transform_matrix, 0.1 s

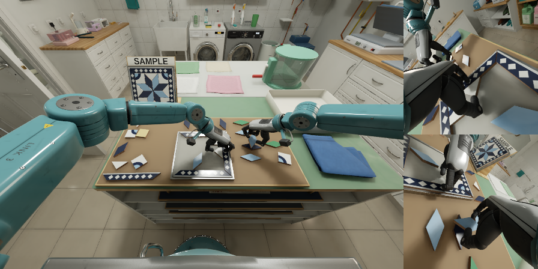R 513 -221 51, 0 0 -100, 71 70 0, 17, tips 16 25 106, 17 70 108, 6 45 63. L 473 -72 27, -2 1 -100, 3 100 1, 25, tips 16 -19 106, 16 -74 108, 6 -45 69. Base. Head 0 49. Camera 147 0 510, 66 0 -75, 0 -100 0
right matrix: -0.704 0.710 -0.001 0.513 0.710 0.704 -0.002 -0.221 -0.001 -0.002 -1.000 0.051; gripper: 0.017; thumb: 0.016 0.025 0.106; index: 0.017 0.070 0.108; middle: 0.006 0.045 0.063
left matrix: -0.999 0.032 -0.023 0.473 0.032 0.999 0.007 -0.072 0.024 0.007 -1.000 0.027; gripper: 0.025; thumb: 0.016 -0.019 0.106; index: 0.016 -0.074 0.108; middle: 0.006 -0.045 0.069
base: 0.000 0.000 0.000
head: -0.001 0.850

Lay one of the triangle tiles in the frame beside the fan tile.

right matrix: -0.704 0.710 -0.001 0.513 0.710 0.704 -0.002 -0.221 -0.001 -0.002 -1.000 0.052; gripper: 0.002; thumb: 0.017 0.036 0.102; index: 0.019 0.058 0.103; middle: 0.006 0.044 0.064
left matrix: -0.999 0.032 -0.023 0.473 0.032 0.999 0.007 -0.072 0.024 0.007 -1.000 0.028; middle: 0.006 -0.044 0.073
head: -0.004 0.850
